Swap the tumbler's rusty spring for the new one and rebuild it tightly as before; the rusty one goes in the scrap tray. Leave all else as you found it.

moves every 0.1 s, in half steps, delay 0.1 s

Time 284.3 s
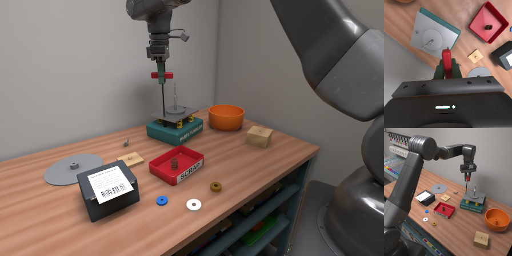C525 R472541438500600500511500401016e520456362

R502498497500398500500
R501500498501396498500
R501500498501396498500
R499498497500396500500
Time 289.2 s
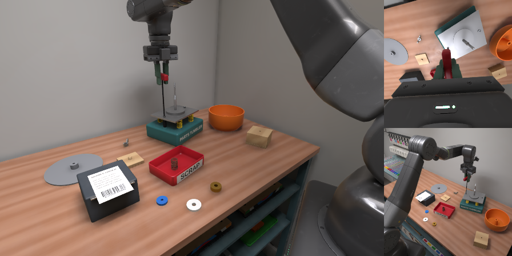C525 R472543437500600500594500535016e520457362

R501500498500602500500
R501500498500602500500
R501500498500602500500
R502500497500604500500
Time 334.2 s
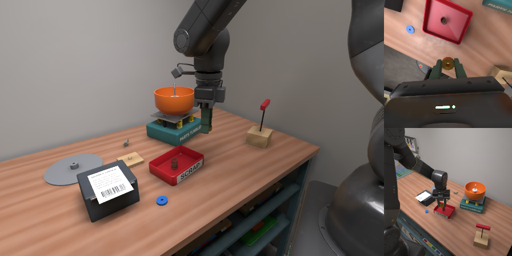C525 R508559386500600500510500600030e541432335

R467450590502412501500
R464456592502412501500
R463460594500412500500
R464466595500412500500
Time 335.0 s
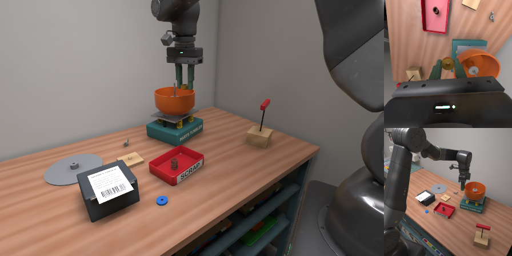C525 R492543428500600500405501531030e531446357

R462488596502414501500
R467492587502422501500
R472496569502436501500
R485496538502464501500
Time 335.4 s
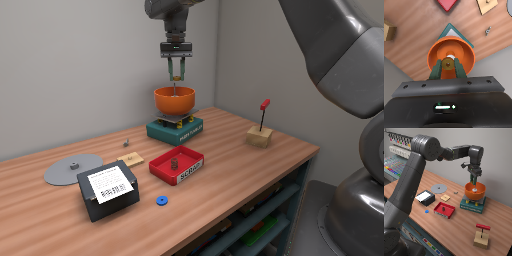C525 R484541449500600500404500470030e524460370

R497496510500488500500
hold
R500498496
hold
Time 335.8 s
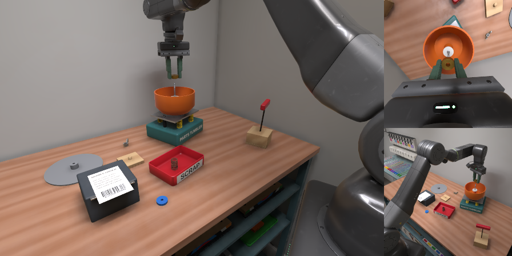C525 R483541452500600500408500460030e523462371

hold
hold
R500496496
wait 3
R499506497
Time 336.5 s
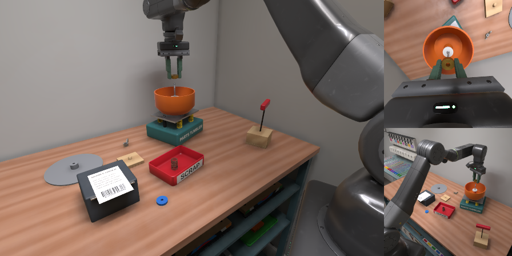C525 R482540452500600500408500461030e523461371

R499516497
R502530497
R502540497
R501550498
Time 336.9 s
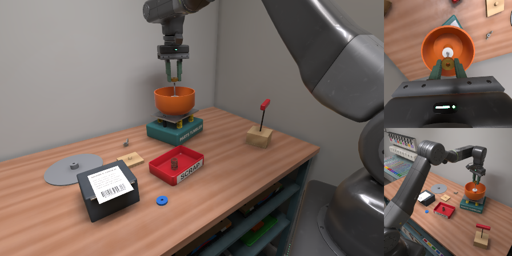C525 R482545452500600500408500461030e523462371

R501554498
R502544497
R500526496502500501500
R500512496
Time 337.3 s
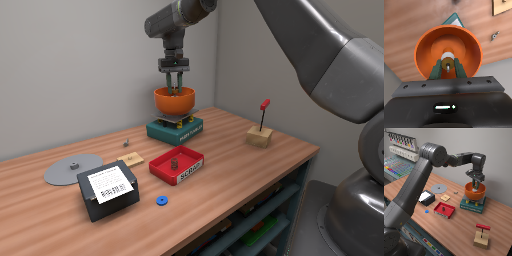C525 R482556452500600500408500461030e521466373

hold
hold
R502498497500546500500
R502498497500592500500
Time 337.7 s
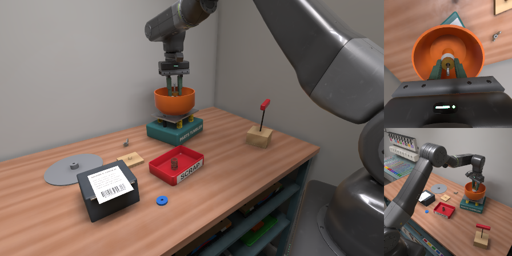C525 R482558452500600500408500461030e521466374

R502498497500606500500
R501498498500608500500
R501498498500608500500
R501498498500608500500
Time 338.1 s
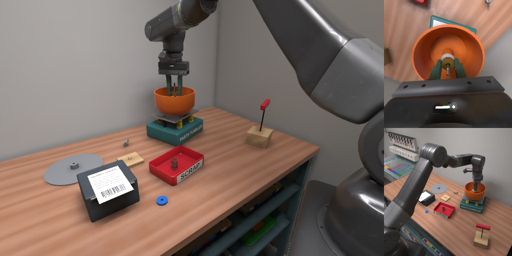C525 R482558452500600500410500544030e521466374

R502498497500610500500
R502498497500610500500
R502498497500608500500
R501498498500608500500
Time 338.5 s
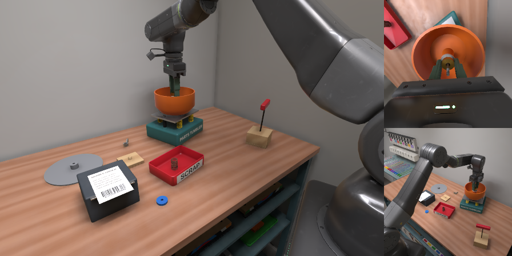C525 R482558452500600500472500596030e521466374

R501498498500608500500
R501498498502608501500
R501498498502608501500
R501498498500608500500
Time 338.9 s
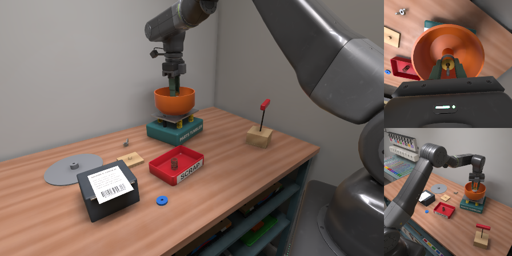C525 R482558452500600500552500585030e521466374

R501498498500608500500
R501498498502608501500
R501498498502608501500
R501498498500608500500
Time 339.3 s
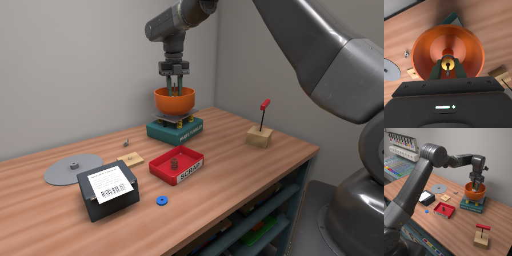C525 R482558452500600500598500519030e521466374

R501498498500608500500
R501498498500610500500
R502498497500610500500
R502498497500608500500
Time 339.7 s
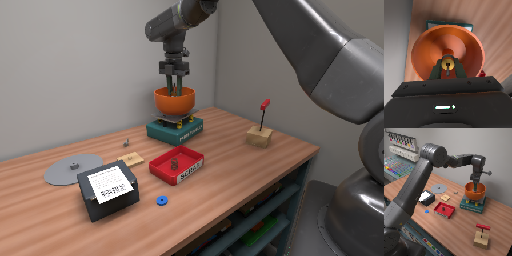C525 R482558452500600500580500440030e521466374

R502498497500608500500
R501498498500608500500
R501500498500608500500
R501500498500608500500
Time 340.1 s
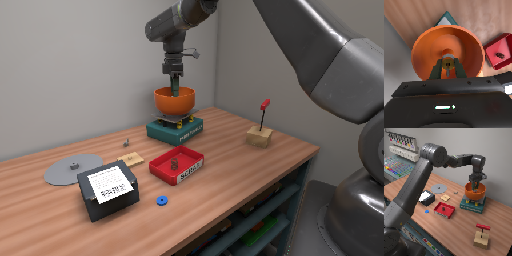C525 R482558452500600500510500401030e521466374

R502500497500608500500
R502500497500600500500
R502500497500562500500
R502498497500522500500
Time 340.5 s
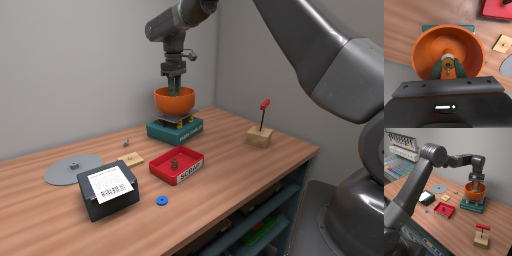C525 R482558452500600500439500421030e521466374

hold
hold
R502500497500500500510
R501500498500500500509
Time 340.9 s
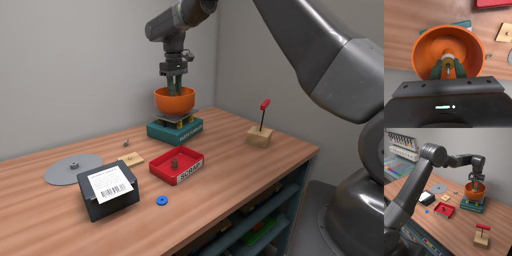C525 R482558452500600500436500424030e521466374

hold
R499498497500498500500
R500496496500490500500
R500498496500454500500
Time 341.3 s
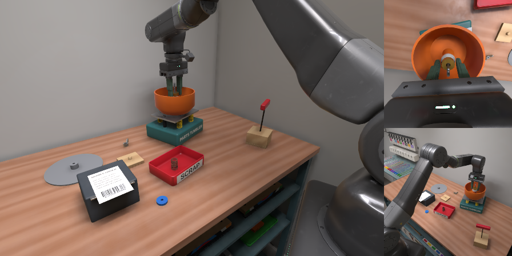C525 R482558452500600500437500423039e521466374

R501498498500414500500
R501498498500396500500
R501498498500394500500
R499498497500394500500
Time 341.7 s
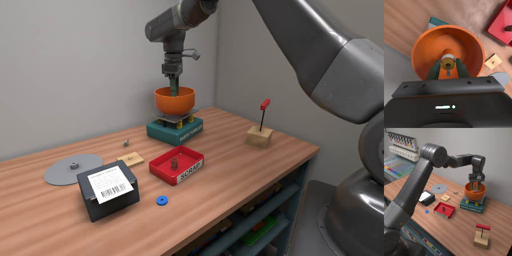C525 R482558452500600500496500400039e521466374

R499498497500392500500
R502498497500392500500
R502498497500392500500
R501496498500394500500
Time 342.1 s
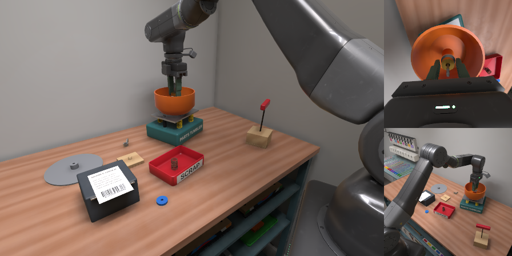C525 R482558452500600500570500429039e521466374

R499498497500394500500
R499498497500392500500
R502498497500392500500
R502498497500394500500
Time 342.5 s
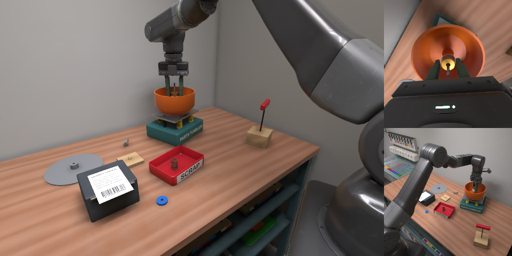C525 R482558452500600500600500503039e521466374

R501498498500394500500
R501498498500392500500
R501498498500392500500
R499498497500394500500
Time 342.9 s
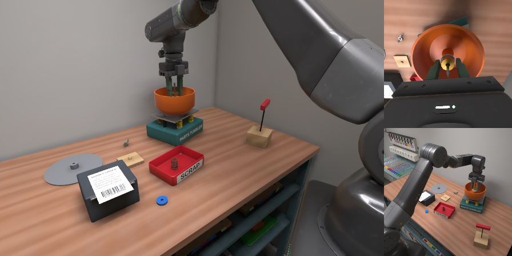C525 R482558452500600500566500575039e521466374

R500498496500394500500
R502498497500392500500
R501498498502392501500
R501498498502394501500
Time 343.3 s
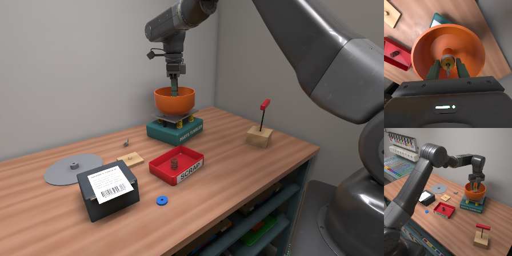C525 R482558452500600500479500598039e521466374

R499498497500394500500
R499498497500392500500
R501498498500392500500
R502496497500394500500
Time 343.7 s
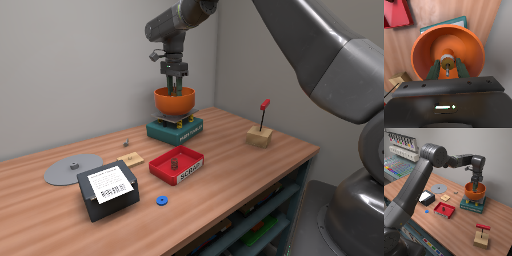C525 R482558452500600500414500551039e521466374

R502498497500394500500
R499498497502392501500
R499498497502400501500
R502498497500438500500
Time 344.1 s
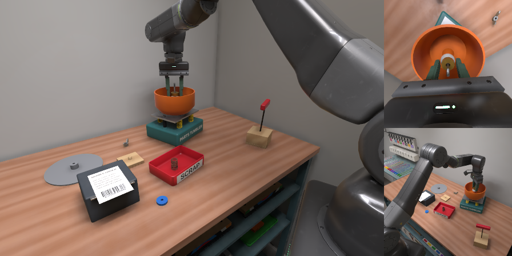C525 R482558452500600500401500483039e521466374

hold
R501498498
R499498497500500500461
hold
hold
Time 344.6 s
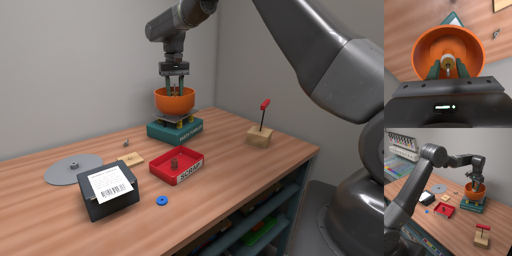C525 R482558452500600499406500465039e521466374

hold
hold
hold
hold
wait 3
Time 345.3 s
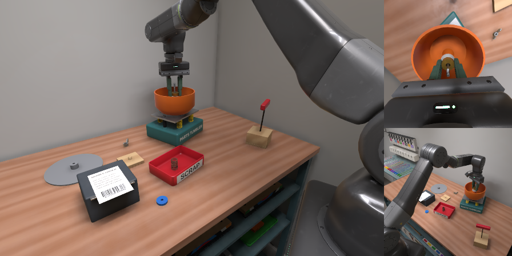C525 R482558452500600500406500465029e521466374

R501498498502508501500
R501498498502546501500
R501498498500586500500
R501498498500604500500
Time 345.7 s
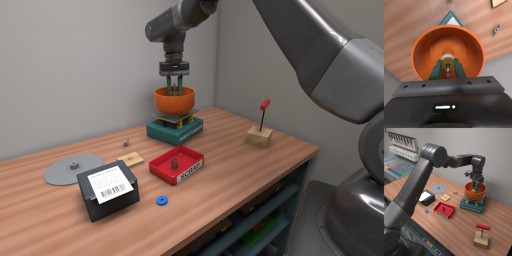C525 R482558452500600500401500489029e521466374

R501498498500606500500
R501498498500606500500
R501498498500608500500
R501498498500608500500
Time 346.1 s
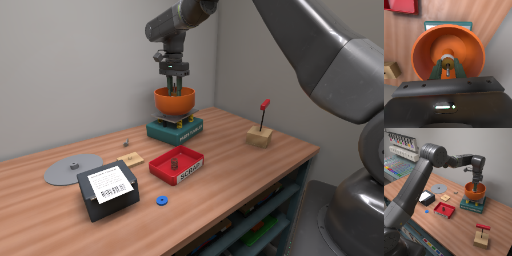C525 R482558452500600500418500557029e521466374

R501498498500608500500
R502498497500608500500
R502498497500606500500
R502498497500606500500
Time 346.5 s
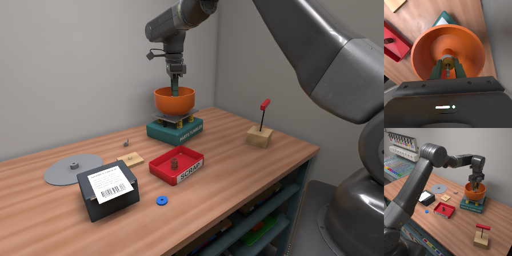C525 R482558452500600500496500600029e521466374

R502498497500608500500
R502498497500608500500
R502498497500608500500
R502498497500608500500
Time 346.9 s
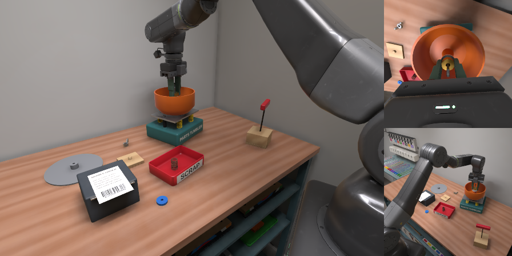C525 R482558452500600500571500571029e521466374

R502498497500606500500
R502498497500606500500
R502498497500608500500
R502498497500608500500
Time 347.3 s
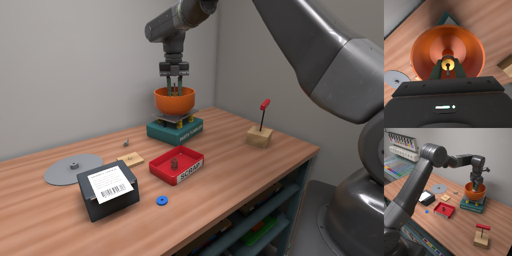C525 R482558452500600500600500507029e521466374

R502498497500608500500
R502498497500608500500
R502498497500606500500
R501498498500606500500
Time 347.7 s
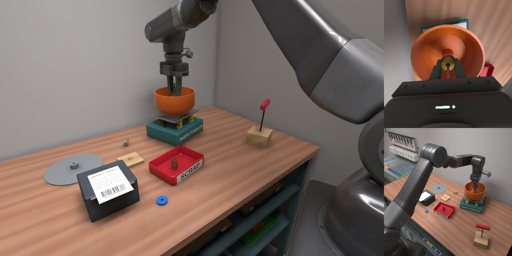C525 R482558452500600500573500431029e521466374

R501498498500608500500
R501498498502608501500
R501498498502608501500
R501498498500608500500
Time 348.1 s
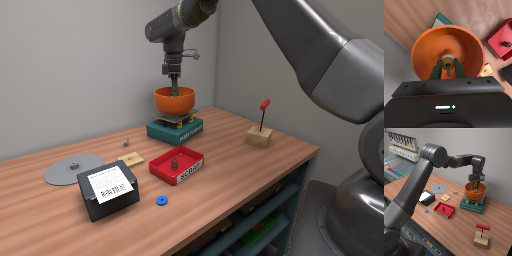C525 R482558452500600500489500401029e521466374

R501498498500600500500
R501498498502560501500
R501496498500520500500
hold
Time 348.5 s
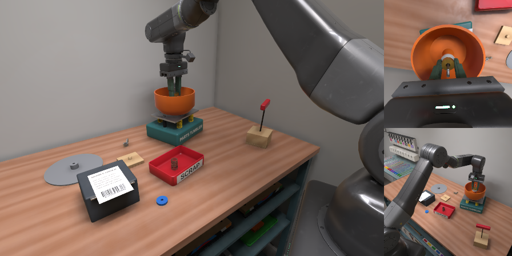C525 R482558452500600500437500422029e521466374

hold
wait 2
R501496498502500501510
hold
hold
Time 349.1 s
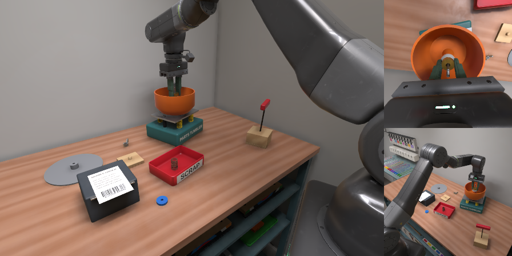C525 R482558452500600500436500423029e521466374

hold
hold
R500500496
R500500496500476500500
